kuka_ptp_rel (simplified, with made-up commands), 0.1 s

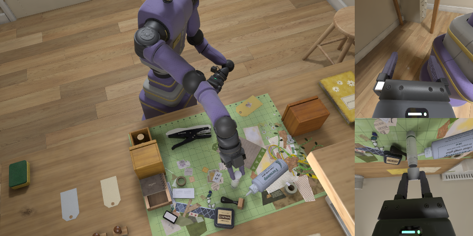R joints 88 12 56 40 -50 -71 -8, 541 -428 870, 43 -32 -84, 60 80 0, 25. L joints 10 1 1 60 69 -93 44, 234 6 590, -21 -93 -30, -93 28 -22, 68. Torso joints 235. Camera 590 -787 1771, -30 43 -85, 88 47 -7

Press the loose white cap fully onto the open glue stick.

R: GRIP(0.0)
